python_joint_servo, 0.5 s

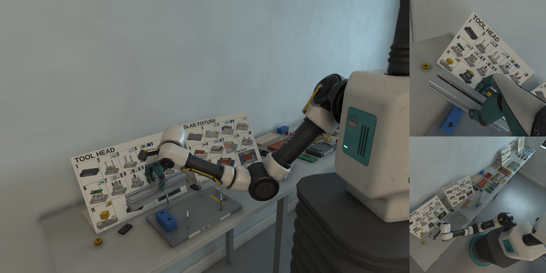R joints 30 8 89 -21 -94 45, 540 -365 183, 0 0 -100, 59 -81 0, 38, tips 15 20 124, 23 73 125, 6 73 125, -10 43 56, -22 42 51. Torso joints 462. Base. Camera 455 477 664, -11 -93 -35, -99 13 -4
arm.servo_j([0.524, 0.138, 1.545, -0.371, -1.639, 0.784])
arm.gripper.move(0.038)
arm.move_thumb(0.015, 0.020, 0.124)
arm.move_index(0.023, 0.073, 0.125)
arm.move_middle(0.006, 0.073, 0.125)
arm.move_ring(-0.010, 0.043, 0.056)
arm.move_little(-0.022, 0.042, 0.051)
torso.move(0.462)
base.move(0.000, 0.000, 0.000)

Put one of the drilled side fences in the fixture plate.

arm.servo_j([0.408, 0.276, 1.669, -0.245, -1.674, 0.839])
arm.gripper.move(0.024)
arm.move_thumb(0.019, 0.062, 0.107)
arm.move_index(0.022, 0.050, 0.118)
arm.move_middle(0.005, 0.051, 0.116)
arm.move_ring(-0.010, 0.044, 0.055)
arm.move_little(-0.021, 0.041, 0.051)
